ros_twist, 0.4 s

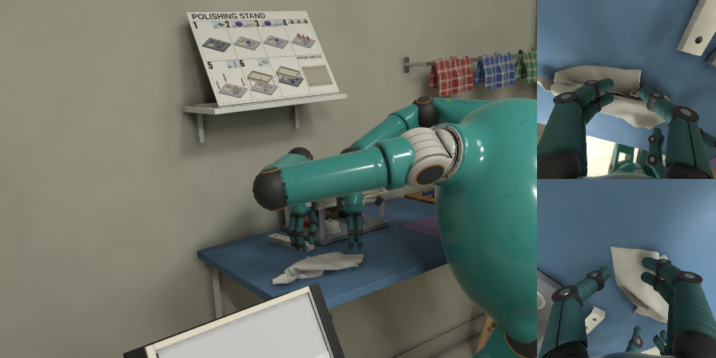R 378 168 52, 0 0 -100, -79 61 0, 41, tips 0 -30 146, 12 29 147, -12 28 147. L 430 300 67, -1 -2 -100, 38 -93 1, 35, tips 0 27 146, 12 -26 147, -12 -26 146. Base. Camera -725 1092 558, 84 -50 -21, -52 -85 -7

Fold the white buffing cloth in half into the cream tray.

right_twist: {linear: {x: 0.000, y: -0.001, z: -0.001}, angular: {x: 0.00, y: 0.00, z: -0.02}}
right_gripper: {position: 0.041}
right_thumb: {thumb_x: 0.000, thumb_y: 0.000, thumb_z: 0.000}
right_index: {index_x: 0.000, index_y: 0.000, index_z: 0.000}
right_middle: {middle_x: 0.000, middle_y: 0.000, middle_z: 0.000}
left_twist: {linear: {x: 0.008, y: -0.011, z: -0.009}, angular: {x: 0.00, y: 0.01, z: -0.11}}
left_gripper: {position: 0.035}
left_thumb: {thumb_x: 0.000, thumb_y: 0.000, thumb_z: 0.000}
left_index: {index_x: 0.000, index_y: 0.000, index_z: 0.000}
left_middle: {middle_x: 0.000, middle_y: 0.000, middle_z: 0.000}
cmd_vel: {linear: {x: 0.000, y: 0.000}, angular: {z: 0.000}}
